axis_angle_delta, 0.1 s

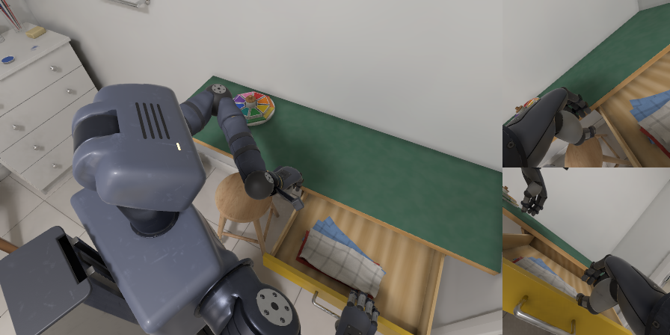R 305 -316 846, 63 18 -76, 73 21 65, 26, tips 15 27 124, 21 67 125, 4 67 125, -12 68 122, -27 70 109. L 422 2 890, 15 -4 -99, -98 -17 -14, 25, tips 15 -27 125, 21 -67 125, 4 -67 125, -13 -67 122, -28 -69 109. Base. Camera 39 -277 1643, 38 47 -80, 74 -67 -5

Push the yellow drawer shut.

right position: -2.2 0.2 -0.7; rotation: 0.27 -0.87 -0.41 2.4; gripper: 2.5; thumb: 0.0 0.0 0.0; index: 0.0 0.0 0.0; little: 0.0 0.0 0.0
left position: 0.8 2.1 0.3; rotation: 0.18 0.98 0.00 0.5; gripper: 2.5; thumb: 0.0 0.0 0.0; index: 0.0 0.0 0.1; middle: 0.0 0.0 0.0; ring: 0.0 0.0 0.0; little: 0.0 0.0 0.0
base: 0.0 0.0 0.0
